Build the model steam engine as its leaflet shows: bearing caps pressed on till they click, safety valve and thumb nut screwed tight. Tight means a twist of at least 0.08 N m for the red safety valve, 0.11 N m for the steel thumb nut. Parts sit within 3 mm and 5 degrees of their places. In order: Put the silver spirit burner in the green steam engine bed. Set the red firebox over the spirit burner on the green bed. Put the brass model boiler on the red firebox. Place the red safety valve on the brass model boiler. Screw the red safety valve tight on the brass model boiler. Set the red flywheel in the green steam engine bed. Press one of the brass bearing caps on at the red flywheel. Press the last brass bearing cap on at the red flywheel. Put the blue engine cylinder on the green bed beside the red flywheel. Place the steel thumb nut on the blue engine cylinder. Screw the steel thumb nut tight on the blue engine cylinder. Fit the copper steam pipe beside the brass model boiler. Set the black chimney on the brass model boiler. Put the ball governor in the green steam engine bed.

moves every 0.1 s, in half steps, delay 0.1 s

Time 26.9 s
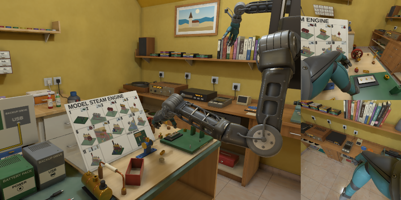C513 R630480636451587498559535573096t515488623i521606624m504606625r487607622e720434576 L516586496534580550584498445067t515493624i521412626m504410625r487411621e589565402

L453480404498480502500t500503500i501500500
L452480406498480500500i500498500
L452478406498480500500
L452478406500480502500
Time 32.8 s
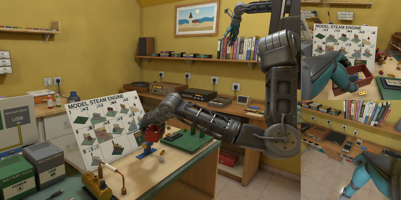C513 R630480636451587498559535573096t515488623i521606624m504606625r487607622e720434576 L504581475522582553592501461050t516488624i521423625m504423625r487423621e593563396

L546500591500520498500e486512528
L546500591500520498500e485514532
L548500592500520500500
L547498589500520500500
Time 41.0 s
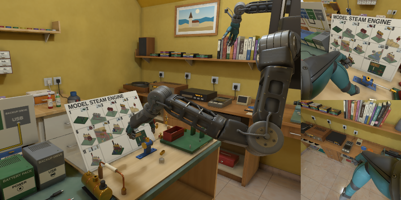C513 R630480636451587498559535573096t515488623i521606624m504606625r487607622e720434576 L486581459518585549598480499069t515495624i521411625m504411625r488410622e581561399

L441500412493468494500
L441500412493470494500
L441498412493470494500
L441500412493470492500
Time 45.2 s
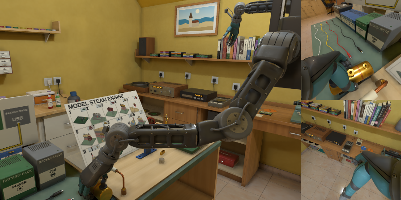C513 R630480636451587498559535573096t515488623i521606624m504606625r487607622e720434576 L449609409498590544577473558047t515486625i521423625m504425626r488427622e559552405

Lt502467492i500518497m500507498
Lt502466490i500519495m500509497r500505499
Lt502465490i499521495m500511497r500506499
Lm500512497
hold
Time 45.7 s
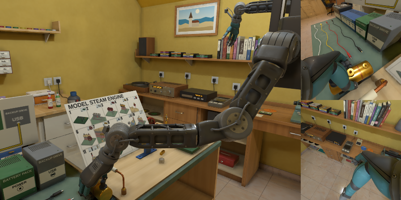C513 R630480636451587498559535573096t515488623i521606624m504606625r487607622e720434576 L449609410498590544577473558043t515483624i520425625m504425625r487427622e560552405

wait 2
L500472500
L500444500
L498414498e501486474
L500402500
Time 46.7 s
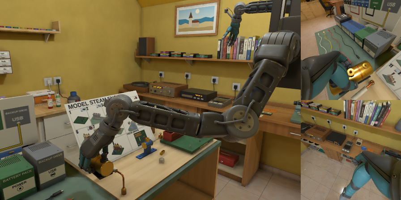C513 R630480636451587498559535573096t515488623i521606624m504606625r487607622e720434576 L452582414500590544580474554043t516483625i520425625m504426625r487428622e562550398

L558488586500532498500
L559496588500534498500
L557500588502536500500
L557502588502534500500e525514499
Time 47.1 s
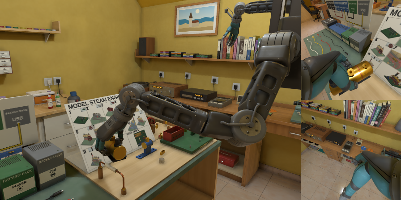C513 R630480636451587498559535573096t515488623i521606624m504606625r487607622e720434576 L465579432511590542590474534043t516483625i520425625m504426625r487428622e568554398

L559502588502534500500t500465489r501506498e521510498
L557498588500534500500
L559500588500534500500
L557500588500534500500
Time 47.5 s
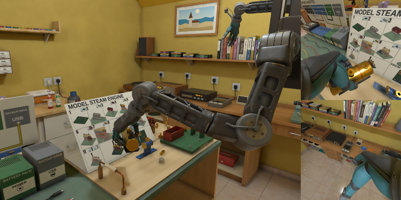C513 R630480636451587498559535573096t515488623i521606624m504606625r487607622e720434576 L478580450520590538596474510043t515483624i520425625m504425625r488428621e572557398

L557500588502534498500
L557500588502534498500m501511497r500505499
L559498588500534500500
L559498590500534500500
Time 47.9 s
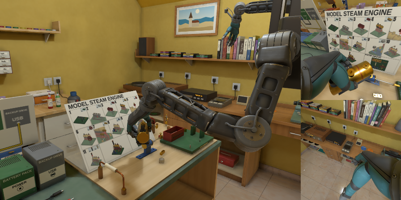C513 R630480636451587498559535573096t515488623i521606624m504606625r487607622e720434576 L492581468529590532595474486043t515483624i520425625m504425625r487428621e573558401

L557498590500532500500
L559500588500532500500
L559500588502534500500
L559500590502534500500
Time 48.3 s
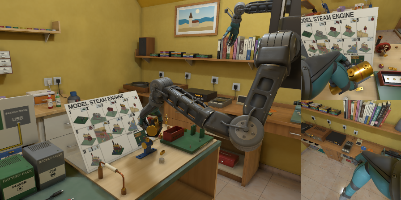C513 R630480636451587498559535573096t515488623i521606624m504606625r487607622e720434576 L505581487536590523589474464043t515483624i520425625m504425625r487427622e570560406

L559500590500534500500
L559500590500534500500
L559500588500532500500
L558502586500532500500
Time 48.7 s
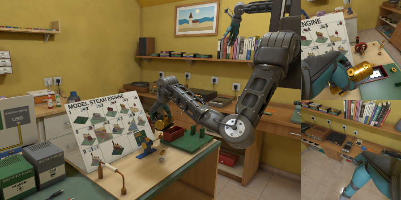C513 R630480636451587498559535573096t515488623i521606624m504606625r487607622e720434576 L518581505540591514578474442043t515483624i520425625m504425625r487427622e566561415

L548514573500528500500
L536528554502520500500
L521534529502510500500
L508530510
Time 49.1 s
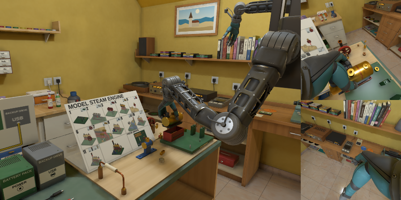C513 R630480636451587498559535573096t515488623i521606624m504606625r487607622e720434576 L528586518542591507566475429043t515483624i520425625m504425625r487427622e566562422

L498516500
L498504500
hold
hold
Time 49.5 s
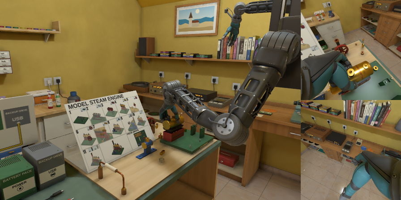C513 R630480636451587498559535573096t515488623i521606624m504606625r487607622e720434576 L528589519542591507566475429043t515483624i520425625m504425625r487427622e566563422

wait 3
L500502500500500498500
L502506500
L502508500503498496500
L502508500
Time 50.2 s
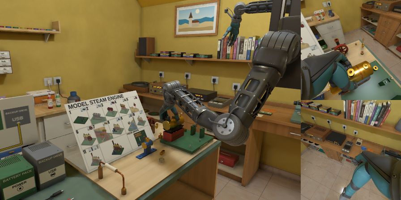C513 R630480636451587498559535573096t515488623i521606624m504606625r487607622e720434576 L529590519543590507566475429043t515483624i520425625m504425625r487427622e567563422

L500506500
L498502500
L498502500
hold
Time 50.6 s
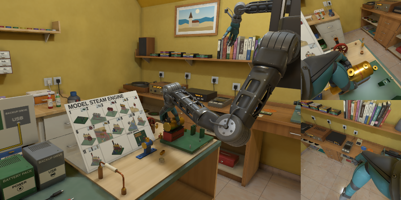C513 R630480636451587498559535573096t515488623i521606624m504606625r487607622e720434576 L529591519544590509566475429043t515483624i520425625m504425625r487427622e568564421

L500502500
hold
L500502500
L498504500
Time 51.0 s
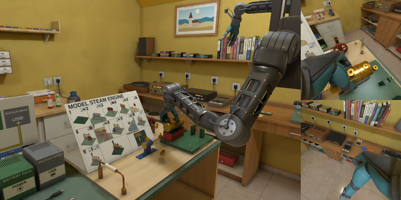C513 R630480636451587498559535573096t515488623i521606624m504606625r487607622e720434576 L529592519543590509566475430043t515483624i520425625m504425625r487427622e568564421

L500508500
L500508500
L500510500
L500510500
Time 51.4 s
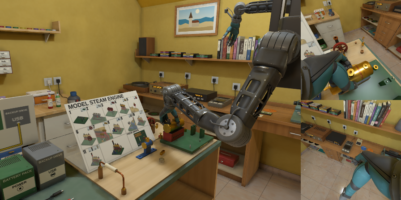C513 R630480636451587498559535573096t515488623i521606624m504606625r487607622e720434576 L529593519543590509566475429043t515484624i520425625m504426625r487428621e568564421

L500498500
hold
hold
hold
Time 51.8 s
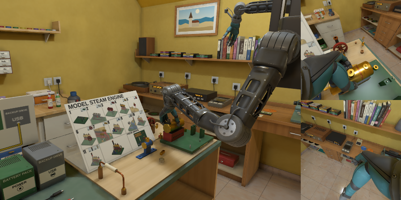C513 R630480636451587498559535573096t515488623i521606624m504606625r487607622e720434576 L529593519544590509566475430043t515484624i520426625m504426625r487428621e568564421

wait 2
L502500500t501469492i500516497m500508498
Lt500487498i500507499m500504499r500502500
Lt500501500i500499500m500499500r500499500
Lt500503500i500497500m500497500r500497500
Lt500504500i500496500m500496500r500495500
Lt500509500i500490500m500490500r500488500
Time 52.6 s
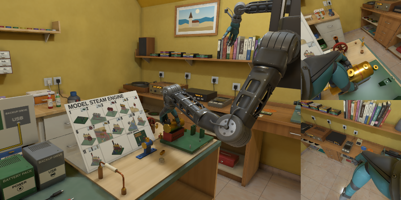C513 R630480636451587498559535573096t515488623i521606624m504606625r487607622e720434576 L529593519543590509566475430049t515487624i520422625m504423625r487425622e568564421

Lt500506500i500492500m500492500r500490500
Lt500503500i500496500m500495500r500491500
Lt501499500r500498500
hold
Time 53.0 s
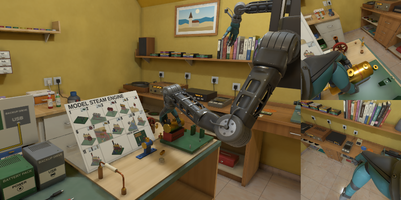C513 R630480636451587498559535573096t515488623i521606624m504606625r487607622e720434576 L529593519543590509566475429061t515491624i521416625m504416625r487415622e568564421

Lt500498500
Lt500499500
hold
L496484499
L492460498
L492436498
L496424499
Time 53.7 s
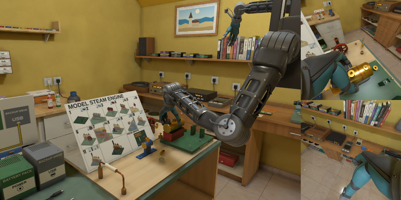C513 R630480636451587498559535573096t515488623i521606624m504606625r487607622e720434576 L528588519543590509566475429060t515491624i521416625m504416625r487415622e566563422

L498426500
L500436500
L500460500
L500484500
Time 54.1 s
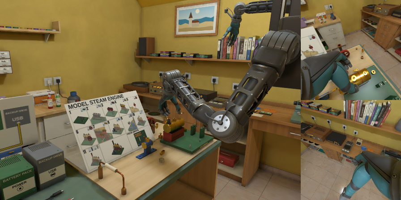C513 R630480636451587498559535573096t515488623i521606624m504606625r487607622e720434576 L528574519543590509566475429060t515491624i521416625m504416625r487415622e561560424

hold
hold
Li500499500
Lt500504501i499495501m500509498r500504499
Lt500511501i498487501m501526485r500520492
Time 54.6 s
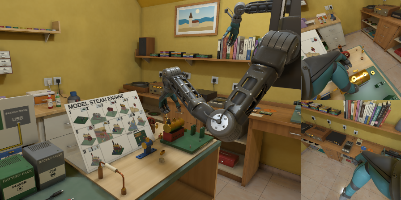C513 R630480636451587498559535573096t515488623i521606624m504606625r487607622e720434576 L528573519543590508566475429061t515492625i520414626m504417625r487416622e561560424

Lt500517500i496483499m501536467r502540472
Lt500517498i495485497m502530456r503538455
Lm501515466r503522455
Li498496499r501506472
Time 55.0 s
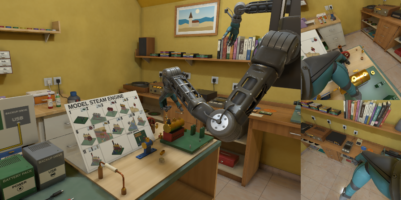C513 R630480636451587498559535573096t515488623i521606624m504606625r487607622e720434576 L528573519543590508566475429070t515511623i515396624m506455581r490459578e561560424

Lm500501494
Lm500500497r500501496
L498500502502502500500t500486501i500508501
L493500505503510505500t500484501i500512501r500500499
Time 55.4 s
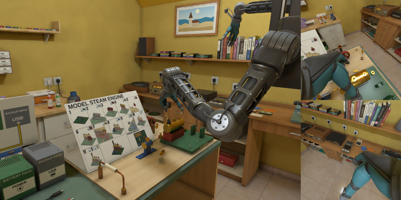C513 R630480636451587498559535573096t515488623i521606624m504606625r487607622e720434576 L528573519543590509566475429068t515510624i515398625m506456574r490460566e561560424

L489500506502518511500t500485501i500512501
L484500509503526515500t500488500
L481502510505530517500t500486500i500508499
L481502510505532517500t500487500i500509499
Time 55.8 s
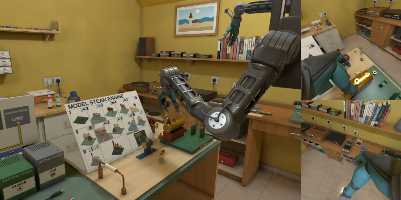C513 R630480636451587498559535573096t515488623i521606624m504606625r487607622e720434576 L524573520535593504555483418042t515490624i515411626m506456574r490460566e558558424

L482502508505532517500t500489500i500510500
L480502510505532517500t500491500i500512500
L480502510504532519500t500502500i500503500
L481502510504530519500t501491498i501512498m500500498r500500499
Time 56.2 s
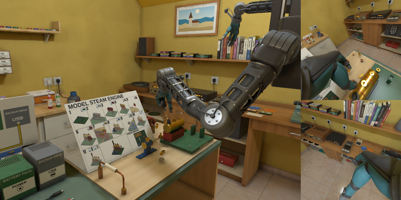C513 R630480636451587498559535573096t515488623i521606624m504606625r487607622e720434576 L520574522523597500535492407024t515479625i515424626m506456574r490460566e555556425

L481502510505530517500t500498500i500505500m500501500r501500500
L482504508505532517500m500500501r500500501
L480512508505532517500t500496500i500504500m500500501r500499500
L482532508503532517500t501482495i502518495m500500498r500500497
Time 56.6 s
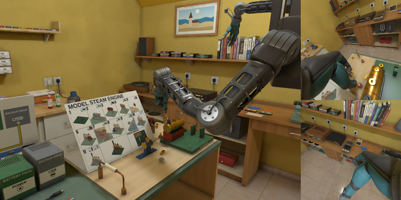C513 R630480636451587498559535573096t515488623i521606624m504606625r487607622e720434576 L515575524510599500514498401018t515476624i515429625m506457574r490460566e552554426

L484556509503528517500t500501500i500501500m501500500r500500499
L486580507503522513500t499505501m500500501r500501501
L493594505502514509500r500500502
L498590502
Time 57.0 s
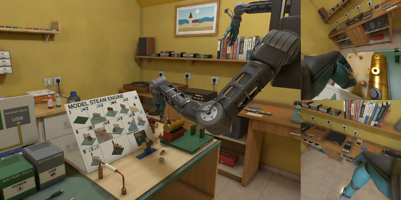C513 R630480636451587498559535573096t515488623i521606624m504606625r487607622e720434576 L512590526501600501497501400016t515475624i516431625m506457574r490460566e554555427

L500574500
L500550500
L500530500
L500514500
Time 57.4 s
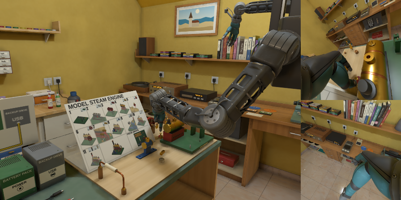C513 R630480636451587498559535573096t515488623i521606624m504606625r487607622e720434576 L512602526500600501497501400018t515476624i516431625m506456574r490460566e556557427

hold
hold
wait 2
L500516498500502500500
L500530498
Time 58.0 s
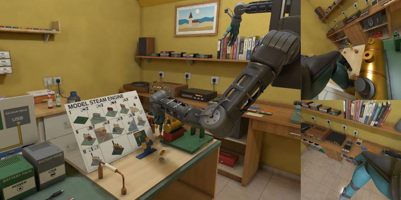C513 R630480636451587498559535573096t515488623i521606624m504606625r487607622e720434576 L512604526500600501496501400018t515476624i516431625m506456574r490460566e557558427

L500538498
L500536500
L500532500
L500526500
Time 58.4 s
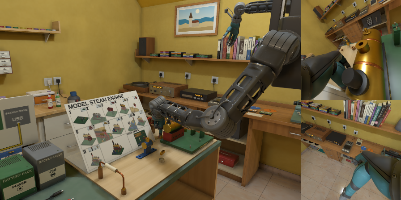C513 R630480636451587498559535573096t515488623i521606624m504606625r487607622e720434576 L512611526500600501496501400018t515476624i516431625m506456574r490460566e558559428

L500514500
L500506500
hold
hold
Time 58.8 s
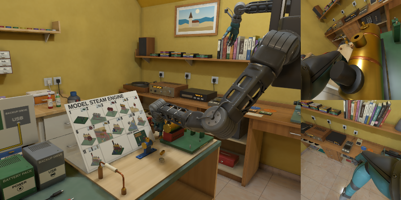C513 R630480636451587498559535573096t515488623i521606624m504606625r487607622e720434576 L512613526500600501496501400018t515476624i516431625m506456574r490460566e558559429

Lt500494500i499505500
hold
Li500505500
Lt500495500i500506500
Lt500499500i500502500
